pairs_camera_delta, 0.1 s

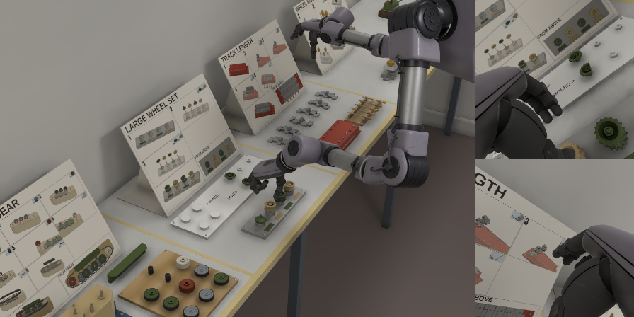R 242 -410 2556, -18 63 75, -55 -70 45, 96, tips 15 -12 123, 26 105 124, 5 106 125, -16 106 122, -40 102 103. L 86 97 2060, -4 83 56, 85 32 -41, 42, tips 15 -18 124, 23 -75 125, 5 -75 125, -11 -40 66, -27 -38 59. Base. Camera 1274, 1 -84 -54

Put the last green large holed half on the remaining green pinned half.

R: position x=+0 y=-1 z=+0 | L: position x=-28 y=-25 z=+33 rotation rx=+0.0 ry=+0.1 rz=+0.0 grip=-1 thumb thumb_x=+0 thumb_y=+0 thumb_z=+0 index index_x=+0 index_y=+0 index_z=+0 middle middle_x=+0 middle_y=-1 middle_z=+0 ring ring_x=+0 ring_y=+0 ring_z=+0 little little_x=+0 little_y=+0 little_z=+0 | base forward=+0 left=+0 turn_left=+0.0
